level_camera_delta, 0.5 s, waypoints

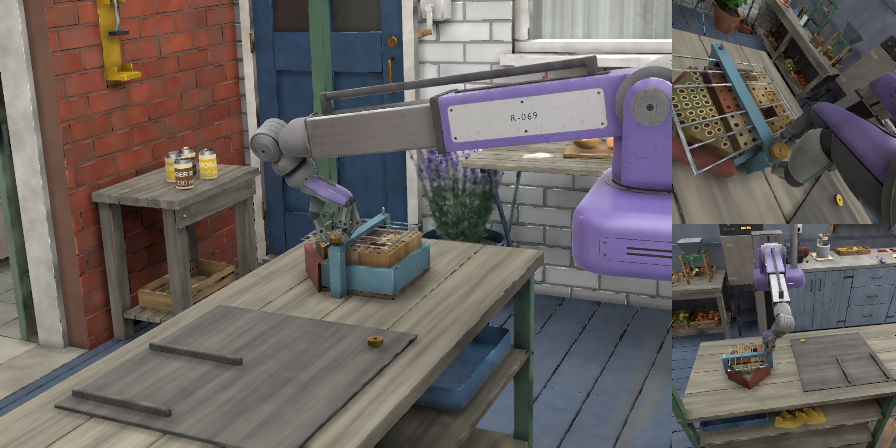R -25 549 1812, 1 100 0, 100 -1 6, 19, tips 15 29 121, 24 63 123, 7 63 122, -8 29 64, -17 31 56. Base. Camera 674, -1 28 96, 100 5 0

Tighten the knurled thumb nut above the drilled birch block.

R500497500500484500504t500498500i500503500m500502500r500501500l501500501 B500500500
